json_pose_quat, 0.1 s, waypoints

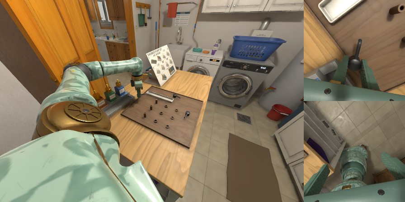R 433 -115 260, 0 0 -100, 0 -100 0, 110. L 393 602 66, 0 1 -100, -37 -93 -1, 25. Base. Head 55 39. Camera 132 70 483, 44 63 -63, 82 -57 0
{"right": {"position": [0.433, -0.115, 0.260], "rotation": [0.001, 1.000, 0.000, 0.000], "gripper": 0.110}, "left": {"position": [0.393, 0.602, 0.066], "rotation": [0.005, -0.982, 0.189, 0.002], "gripper": 0.025}, "base": [0.000, 0.000, 0.000], "head": [0.959, 0.683]}

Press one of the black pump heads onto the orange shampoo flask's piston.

{"right": {"position": [0.432, -0.116, 0.260], "rotation": [0.001, 1.000, 0.000, 0.001]}, "left": {"position": [0.345, 0.611, 0.126], "rotation": [0.002, -0.962, 0.271, 0.003], "gripper": 0.016}, "base": [0.000, -0.001, -0.001], "head": [0.952, 0.683]}
